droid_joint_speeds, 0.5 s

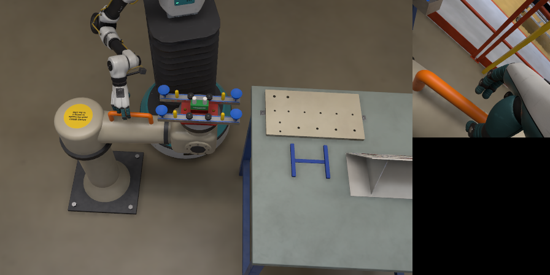R joints -18 32 131 13 -73 30, 359 -324 838, 0 0 -100, 99 -15 0, 44, tips 15 18 124, 23 76 125, 7 76 126, -10 40 66, -22 39 59. Torso joints 343. Base. Camera 1437 -247 2524, -46 12 -88, 22 98 2

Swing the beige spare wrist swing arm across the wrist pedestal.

[-0.01, -0.20, -0.22, -0.10, 0.20, -0.17, 0.54, 0.000, 0.000, 0.000, 0.000, 0.000, 0.000, 0.000, 0.000, 0.000, 0.000, 0.000, 0.000, 0.000, 0.000, 0.000, 0.000, 0.000, 0.000, 0.000]
